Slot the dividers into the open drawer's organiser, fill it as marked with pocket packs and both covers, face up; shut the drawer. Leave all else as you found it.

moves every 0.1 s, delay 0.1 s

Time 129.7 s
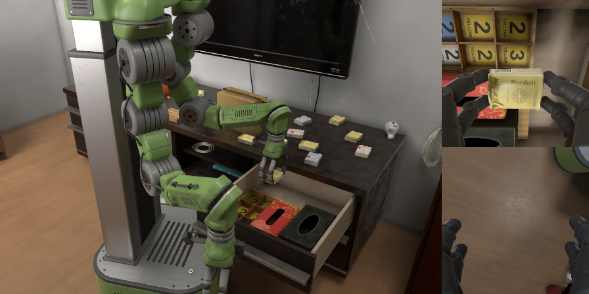C528 R503684414500600500522500598126t518426647i518574647m482574647r482426647e461646474 L550697555500600500558500581062t519539646i518461647m482460647r482540647e476642577

hold
hold
hold
L498511501
L497523502
L496533503
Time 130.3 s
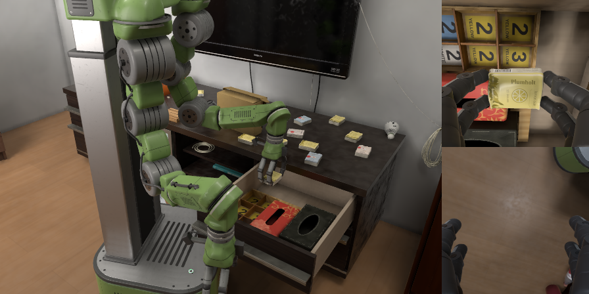C528 R503684414500600500522500598126t518426647i518574647m482574647r482426647e461646474 L549701555499600500558500581062t519539646i518461647m482460647r482540647e476643577

L497537503
L497534502
L498526501
L498521501m500502499
L499518501
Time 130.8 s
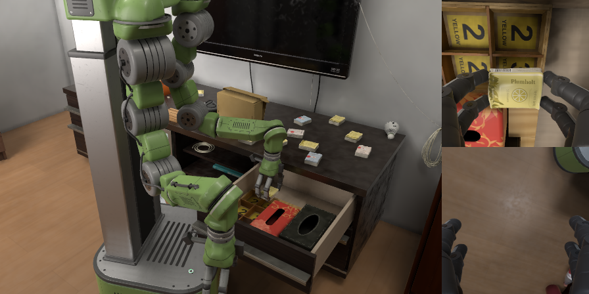C528 R503684414500600500522500598126t518426647i518574647m482574647r482426647e461646474 L548718556499600500558500581062t519539646i518461647m482460647r482540647e475646578

L499517501500500499500
L500515500t500499500m500502500
L499509500t500501500i500500499m500500501r500500499
Lt500504501i500496500m500496501r500503500
Lt500506500i500494500m500494500r500505500
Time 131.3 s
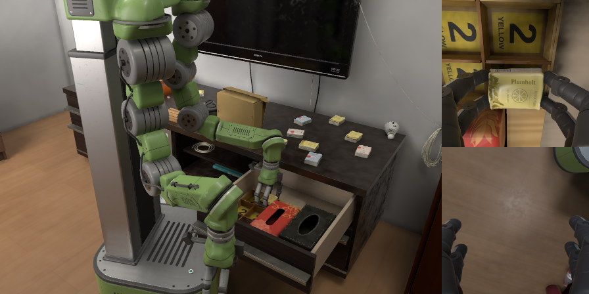C528 R503684414500600500522500598126t518426647i518574647m482574647r482426647e461646474 L548725556500600500559500581066t519541647i518459646m482459647r482541647e475646578

Lt500505500i500494500m500495499r500505500
hold
Li500498500
Lm500499500
hold
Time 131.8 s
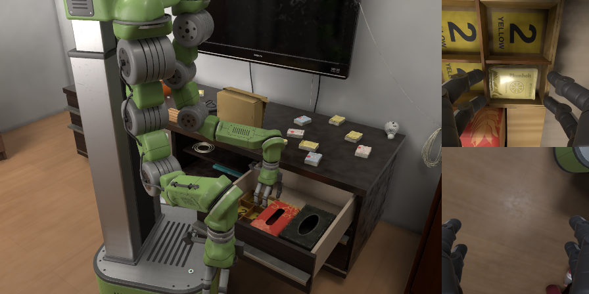C528 R503684414500600500522500598126t518426647i518574647m482574647r482426647e461646474 L548725556500600500559500581077t519546647i518454647m482454646r482546647e475646578

hold
L500487501t500503500i500497500m500497500r500503500
L500472501
L500457500i500498500
L499449500
L500446500
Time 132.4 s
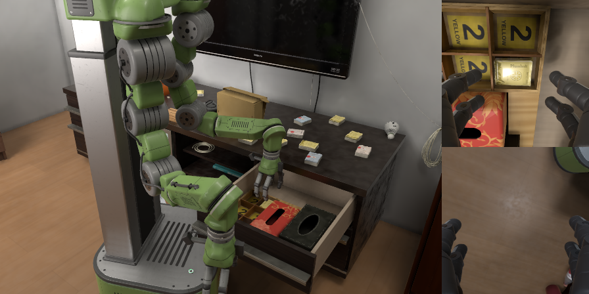C528 R503684414500600500522500598126t518426647i518574647m482574647r482426647e461646474 L548708556500600500559500581082t519549647i518451647m482451646r482549647e473644578

L500449500
L500459500
L500471500
L500485500
L500495500
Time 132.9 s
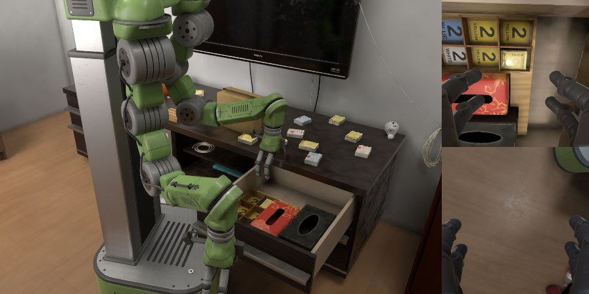C528 R503684414500600500522500598126t518426647i518574647m482574647r482426647e461646474 L548689556500600500559500581082t519549647i518451647m482451646r482549647e475640578

hold
hold
B498502500
B490507500
B480514499
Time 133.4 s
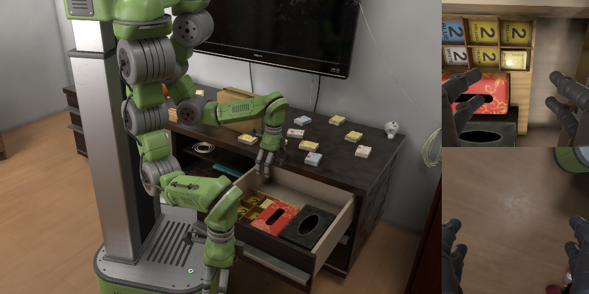C528 R501685416499600501522500598126t518426647i518574647m482574647r482426647e460646475 L546690558499600501559500581082t519549647i518451647m482451646r482549647e474640579

B469522499
B461528499
B454533499
B450536499
B448537499
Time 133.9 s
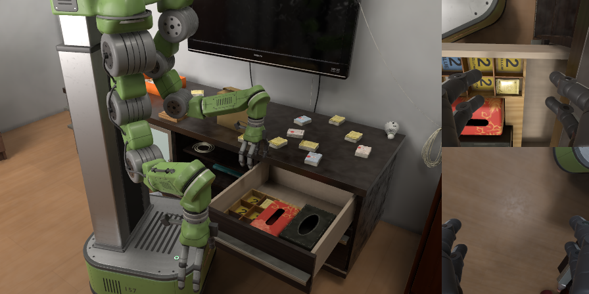C528 R483684435500600500522500597126t518426647i518574647m482574647r482426647e442646495 L529689577500600500559500581082t519549647i518451647m482451646r482549647e456640599

B449536499
B453534499
B458530499
B465525499
B473519499
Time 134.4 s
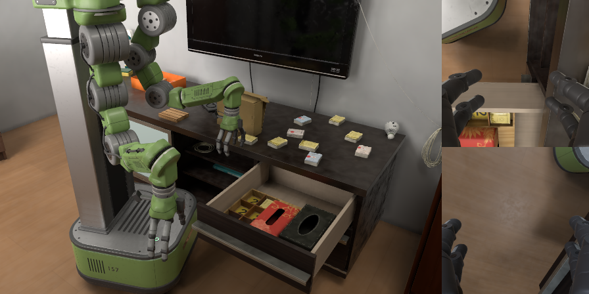C528 R463684458500600500523500597126t518426647i518574647m482574647r482426647e422646518 L509689600500600500559500581082t519549647i518451647m482451646r482549647e437640621

B484512500
hold
hold
hold
hold
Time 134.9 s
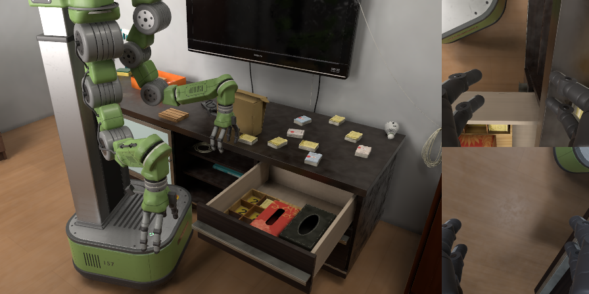C528 R460684461500600500523500597126t518426647i518574647m482574647r482426647e419646521 L506689603500600500559500581082t519549647i518451647m482451646r482549647e433640625

hold
hold
hold
hold
L510492501500499500500
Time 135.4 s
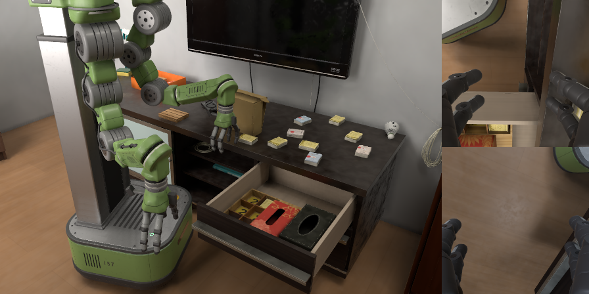C528 R460684461500600500523500597126t518426647i518574647m482574647r482426647e419646521 L506689603500600500559500581082t519549647i518451647m482451646r482549647e433640625

L522483502
L534474504499498499500
L542468505499497499500
L547463505500497499500
L551460505500496499500
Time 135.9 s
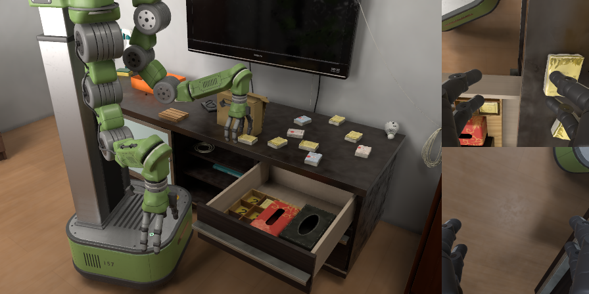C528 R460684461500600500523500597126t518426647i518574647m482574647r482426647e419646521 L525675605500600499556500583082t519549647i518451647m482451646r482549647e452634621

Re500501500 L552460505500496499500e550468494
Re500502500 L551460506499497498500e548462496
Re500502500 L550460511499497498500e546463499
L548461518500495498500e545467502
Re500501500 L542464530500492498500e537467509
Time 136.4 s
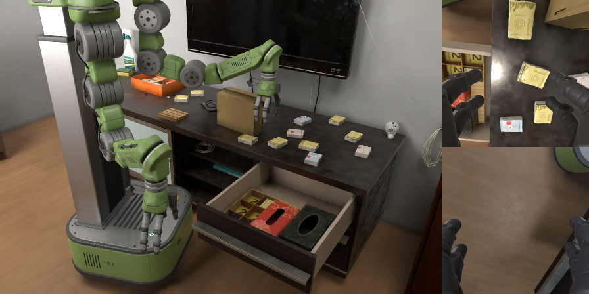C528 R460684461500600500523500597126t518426647i518574647m482574647r482426647e419646521 L553654610502600499549500587082t519549647i518451647m482451646r482549647e479615619

L534469542499489498500e529473515
Re500501500 L521478554499486497500e518483521
L511485562500484497500
L503491565500483498500
L498494565500484498500
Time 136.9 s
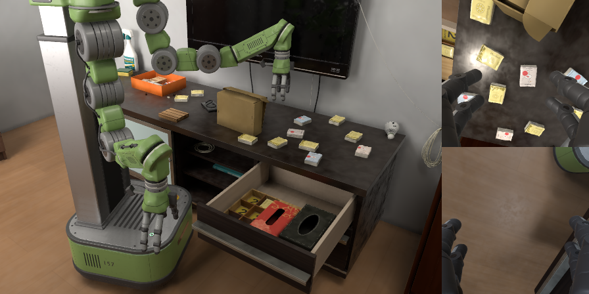C528 R460684461500600500523500597126t518426647i518574647m482574647r482426647e419646521 L564643639505600498525501597082t519549647i518451647m482451646r482549647e489606631

L495496565500485498500
L493496565501485499500
L488498563501484499500
L481500561501483498500
L472503558501479499500
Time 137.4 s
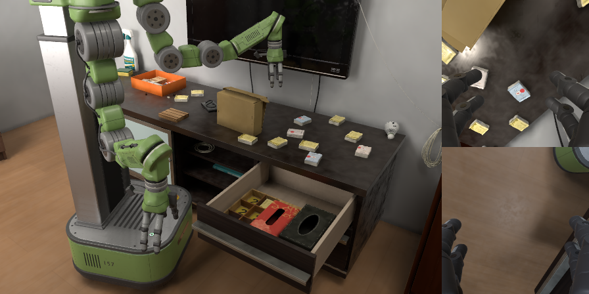C528 R460684461500600500523500597126t518426647i518574647m482574647r482426647e419646521 L559642674508600500495501600082t519549647i518451647m482451646r482549647e487606646

L464507554501474500500
L458510548500472501500
L453512543500472501500
L450512539500473501500
L449513537500474501500
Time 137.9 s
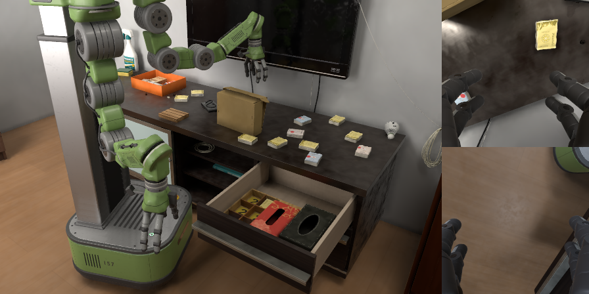C528 R460684461500600500523500597126t518426647i518574647m482574647r482426647e419646521 L536647700507600503447501585082t519549647i518451647m482451646r482549647e475613654

L448514536500474502500
L447515537500474502500
L448514537500474501500
L448514537500473501500
L448515537499473501500
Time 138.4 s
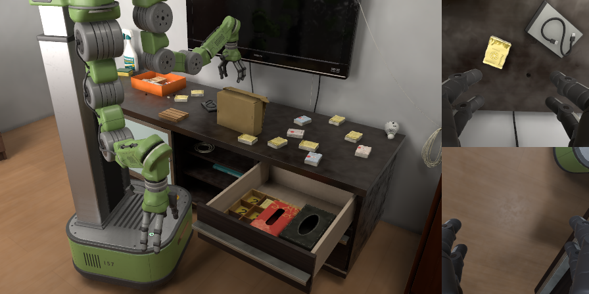C528 R460684461500600500523500597126t518426647i518574647m482574647r482426647e419646521 L505656723503600504410500544082t519549647i518451647m482451646r482549647e463620660

L450515538499474501500
L452516539500474501500e485504518
L452518541500475501500e485502520
L454519542499481500500
Re499496501 L457520543499487500500e492501515
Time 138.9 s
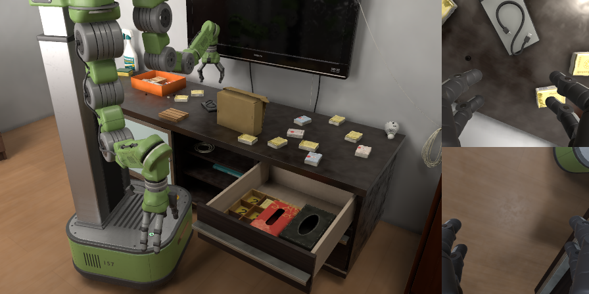C528 R460684461500600500523500597126t518426647i518574647m482574647r482426647e419647521 L482665743500600502400500506082t519549647i518451647m482451646r482549647e455621671

L463520542499491500500e489494530
L468519538498493500500e491490531
Re500500500 L476515530499495500500
L484509521501497500500
L493503511501499500500
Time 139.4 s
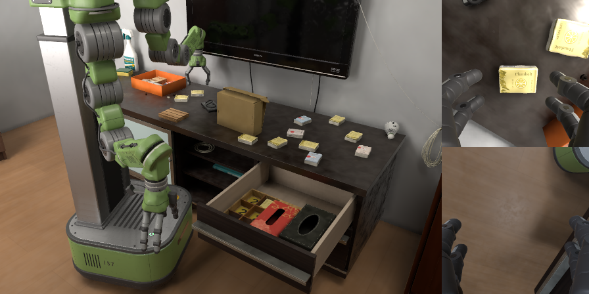C528 R460684462500600500523500597126t518426647i518574647m482574647r482426647e419646521 L466675761500600499400500492082t519549647i518451647m482451646r482549647e450616686

hold
L500499500501500500500
L500500499
hold
hold
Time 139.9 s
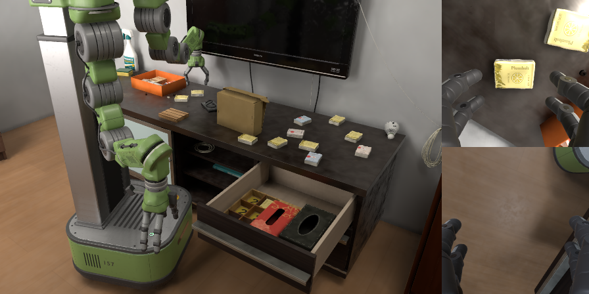C528 R460684461500600500523500597126t518426647i518574647m482574647r482426647e419646521 L466675762500600500400500492082t519549647i518451647m482451646r482549647e450616686

hold
L500498499
L501498499
hold
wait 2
L499511501
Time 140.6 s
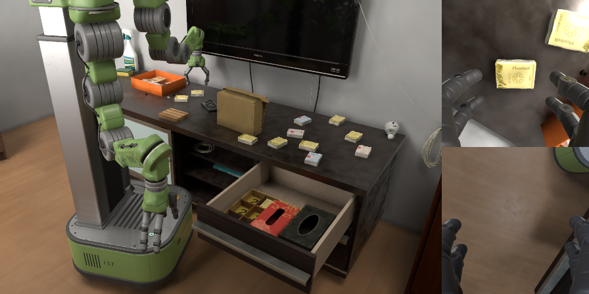C528 R460684461500600500523500597126t518426647i518574647m482574647r482426647e419646521 L467675762500600500400500492082t519549647i518451647m482451646r482549647e450616686

L499523502500499500500
L499526502
L500522502
L500520501
L500518500
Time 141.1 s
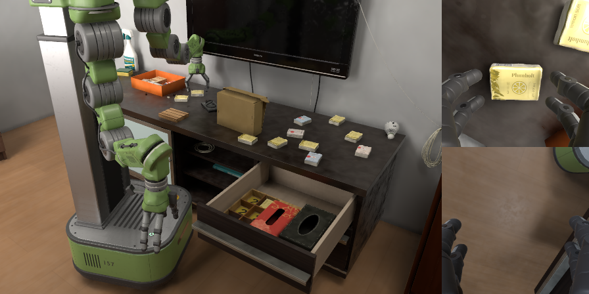C528 R460684462500600500523500597126t518426647i518574647m482574647r482426647e419646521 L467688763500600499400500491082t519549647i518451647m482451646r482549647e450617688

L499510499
L499503499
hold
Lt500496500i500503500m500503500r500497500
Lt500491500i500508500m500509500r500492500
Lt500499500i500501500m500502500r500498500
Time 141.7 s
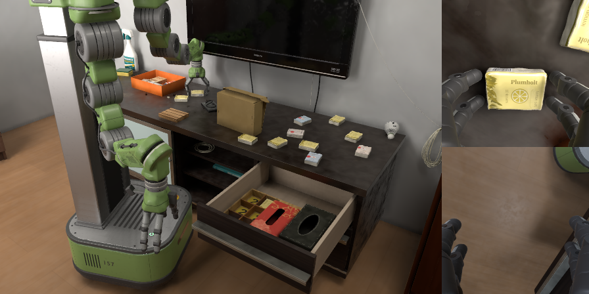C528 R460684461500600500523500597126t518426647i518574647m482574647r482426647e419646521 L466690763500600500400500491078t519547647i518453647m482453646r482547647e450617688

Lt499500500i500501500m500501500r500499500
Lt500499500i500502500m500502500r500498500
Li500505500m500505500r500495500
Lt500495500i500505500m500505500r500495500
Lt500495500i500505500m500505500r500495500
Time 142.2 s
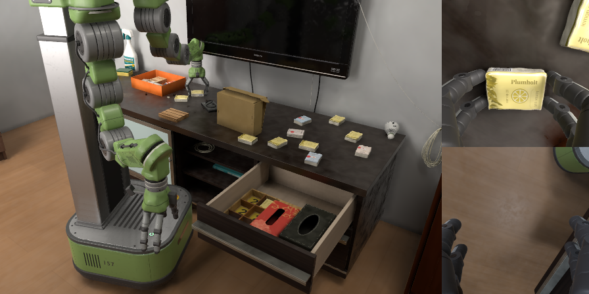C528 R460684461500600500523500597126t518426647i518574647m482574647r482426647e419646521 L466690763500600500400500491066t518541647i518459647m482459646r482541647e450617688

Lt500495500i500505500r500496500
Lt500499500i500502500m500502500r500498500
Lt500499500i500502500m500503500r500498500
Lr500497500
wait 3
L502486497
L505473494500501500500
L516468483500504500500
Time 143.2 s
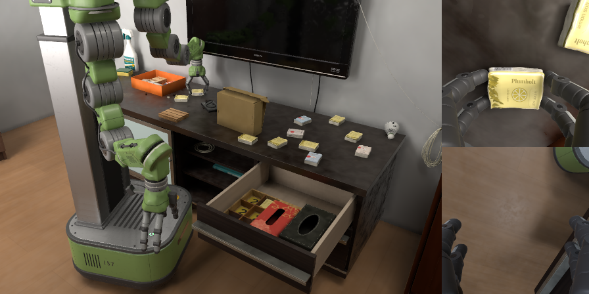C528 R460684462500600500523500597126t518426647i518574647m482574647r482426647e419646521 L467685762500600500400500492064t518540647i518460647m482461646r482539647e451618686

L528470471501508500500
L537475462501511500500
L543479456500512500500
L545482454500512500500
L545483454500512500500
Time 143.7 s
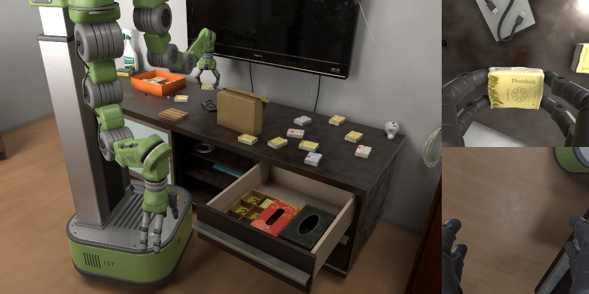C528 R460684461500600500523500597126t518426647i518574647m482574647r482426647e419646521 L487672742500600503401500511064t518540647i518460647m482461647r482539647e457625671

L544482454500512500500
L544482454500512500500
L545482454500512500500
L545482454500512499500
L545482455500512499500
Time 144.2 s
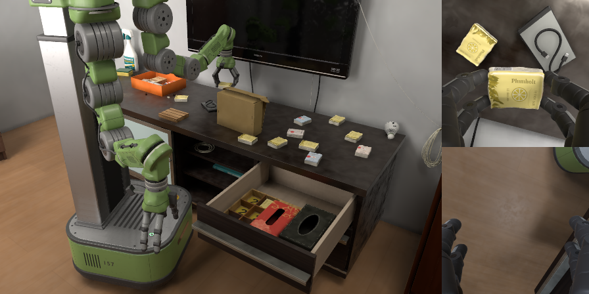C528 R460684461500600500523500597126t518426647i518574647m482574647r482426647e419646521 L511663717501600504405500532064t518540647i518460647m482461647r482539647e464625658

L545483455500513499500
Re500501500 L544483455500512499500e517486484
Re500502500 L544482455500513500500e517480484
L544482457500517500500e520481486
L544483458500522499500e522484489
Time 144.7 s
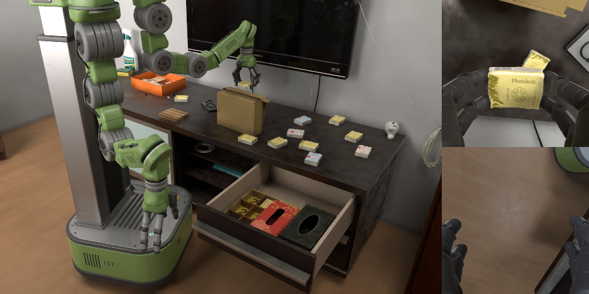C528 R460684461500600500523500597126t518426647i518574647m482574647r482426647e419646521 L535653693502600505417499556064t518540647i518460647m482461647r482539647e474617649

L544484460499528499500
L544484461499532500500
L543484462499533500500
L541485462499534500500
L536487464499534500500
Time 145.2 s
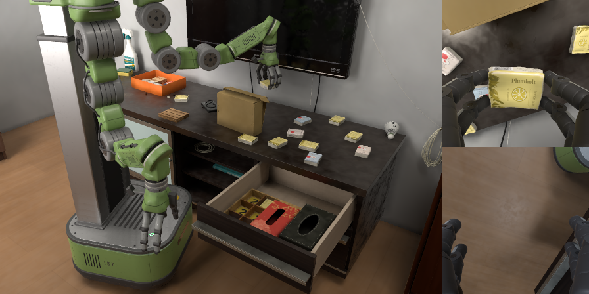C528 R460684461500600500523500597126t518426647i518574647m482574647r482426647e419646521 L559646671503600502461499592064t518540647i518460647m482461646r482539647e488607644

L532490464499533500500
L527492463499527500500
L522495461500521500500
L514501452500516499500
L504508443500513499500
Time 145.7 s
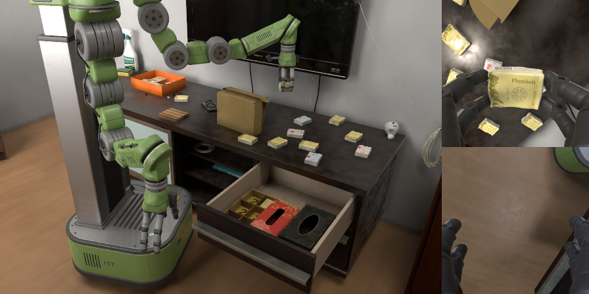C528 R460684461500600500523500597126t518426647i518574647m482574647r482426647e419646521 L573643648502600500508500600064t518540647i518460647m482461646r482539647e498601635

L493515441500512500500
L484521443499511500500
L478525445499509500500
L474527447500508500500
Re500501500 L472529448500508501500e475521480
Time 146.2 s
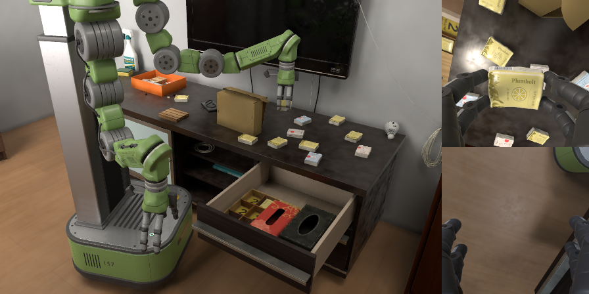C528 R460684461500600500523500597126t518426647i518574647m482574647r482426647e419646521 L564655617503600500527499596064t518540647i518460647m482461647r482539647e488612621

L472530449499508501500
L472529450499507501500
L471530451500507501500
L471530450500507500500
L471530450499507500500
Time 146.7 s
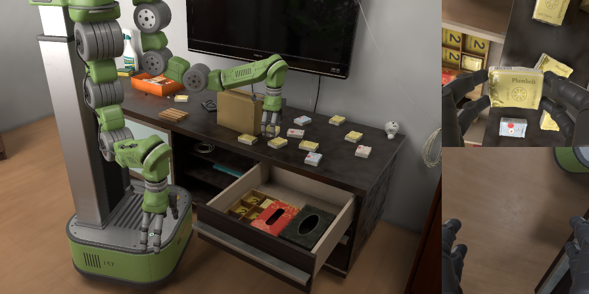C528 R460684461500600500523500597126t518426647i518574647m482574647r482426647e419646521 L547673587501600501541499591064t518540647i518460647m482461647r482539647e475623612

L471529450499507501500
L470530450499507501500
L471529451499507500500
L472529451499507500500
L474526454499507500500
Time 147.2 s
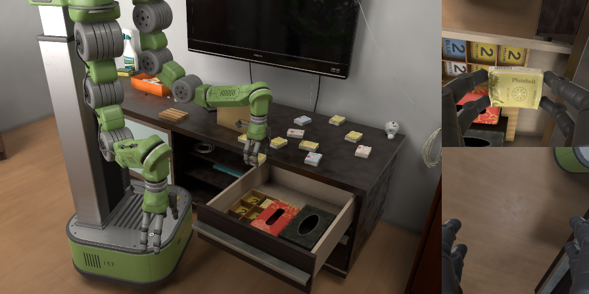C528 R460684461500600500523500597126t518426647i518574647m482574647r482426647e419646521 L533688563501600500552499585064t518540647i518460647m482461646r482539647e468631604

L477523460499506501500
L482518469499504501500
L488512478499503500500
L493506489
hold
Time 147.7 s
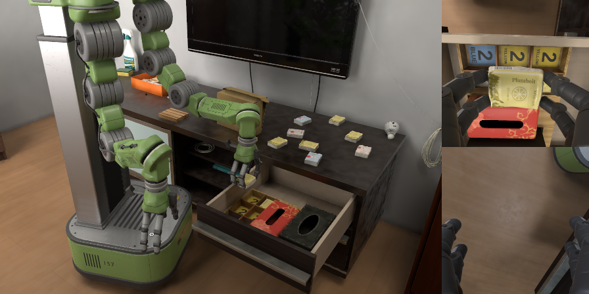C528 R460684461500600500523500597126t518426647i518574647m482574647r482426647e419646521 L524697547500600500558500581064t518540647i518460647m482461646r482539647e466632598

hold
hold
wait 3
L500500501
hold
hold
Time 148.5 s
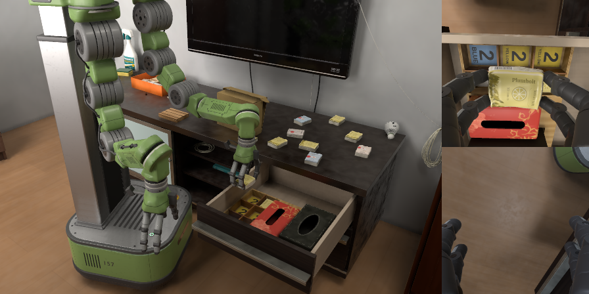C528 R460684461500600500523500597126t518426647i518574647m482574647r482426647e419646521 L524697548500600500558500581064t518540647i518460647m482461646r482539647e466633599

hold
L498510502
L497523503
L497533503
L497536502
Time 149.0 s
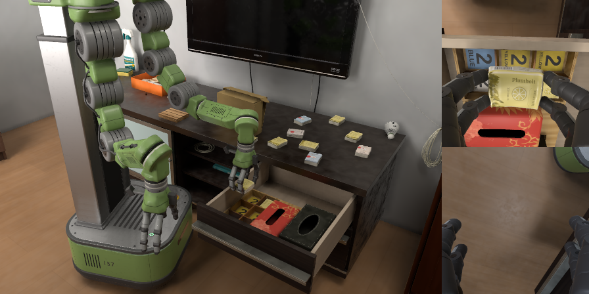C528 R460684461500600500523500597126t518426647i518574647m482574647r482426647e419646521 L523706548500600500558500581064t518540647i518460647m482461647r482539647e466635599

L496533503
L497527502
L498522501
L499518501
L500516501
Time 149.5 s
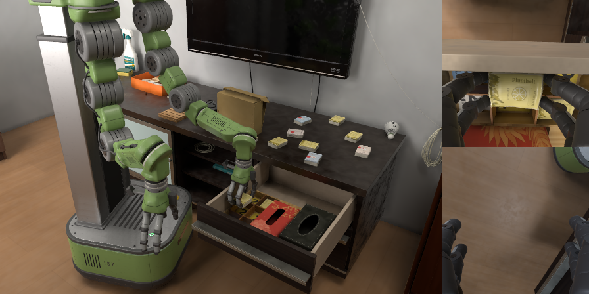C528 R460684461500600500523500597126t518426647i518574647m482574647r482426647e419646521 L522721549500600500558500581064t518540647i518460647m482461647r482539647e467636598

L500515501
L499509501t500501500i500500499m500500501r500501500
Lt500504500i500497500m500496500r500504500
L500499500t500505500i500494500m500494500r500506500
Lt500504499r500506499
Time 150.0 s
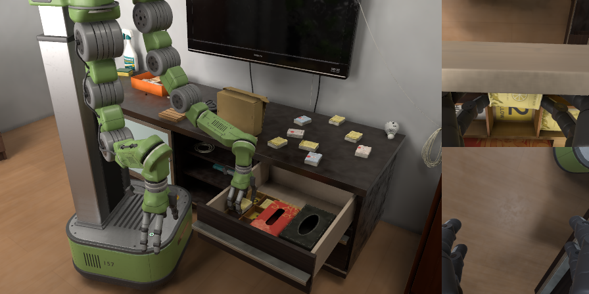C528 R460684461500600500523500597126t518426647i518574647m482574647r482426647e419646521 L522725549500600500558500581071t518544647i518457647m482457647r482543647e467636597

Lt500503500m500496500r500504500
Lt500501500m500498500r500502500
hold
hold
L499486501t500503500i500497500m500497500r500503500
L500472501
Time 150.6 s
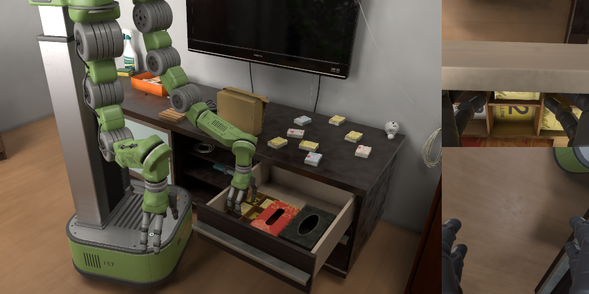C528 R460684461500600500523500597126t518426647i518574647m482574647r482426647e419646521 L522724549500600500558500581076t518546647i518454647m482454647r482546647e467637598

L500458501i500497500r500502500
L500448501
L501441504
L503439509501501500500
L509443522501505500500
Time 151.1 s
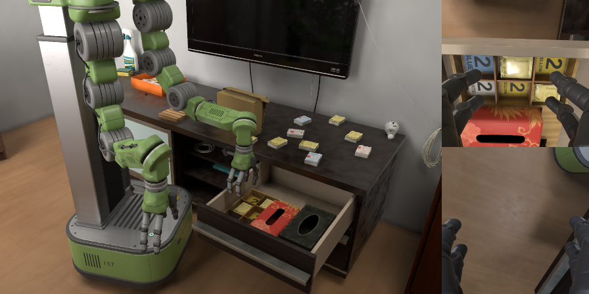C528 R460684461500600500523500597126t518426647i518574647m482574647r482426647e419646521 L523695551501600499559500581082t518549647i518451647m482451647r482549647e463634601

L515450535501510501500
L518455543501512501500
L519458546500512501500
L520459547501511500500
L520459548501511500500
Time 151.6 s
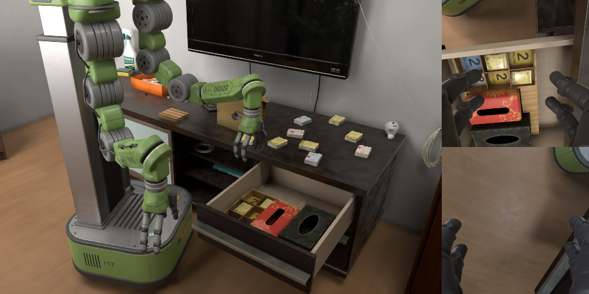C528 R460684461500600500523500597126t518426647i518574647m482574647r482426647e419646521 L531673570500600499572501569082t518549647i518451647m482451647r482549647e466626608

L519461549501512500500
L517463552501512500500
L515466555501511500500
L513469557500510500500
L511473558500509500500
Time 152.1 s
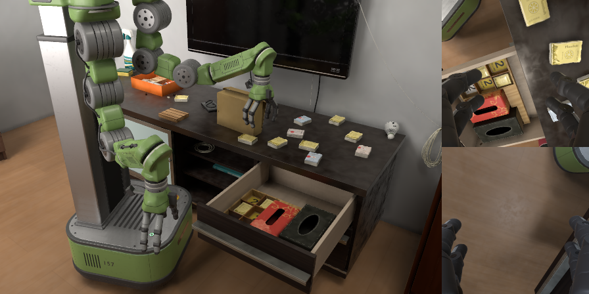C528 R460684461500600500523500597126t518426647i518574647m482574647r482426647e419646521 L541653597501600499585500553082t518549647i518451647m482451647r482549647e470613617

L509477560500507500500
L506481562500506500500
L504483563500506499500e506488520
L502485563500506499500
L501487564500507500500
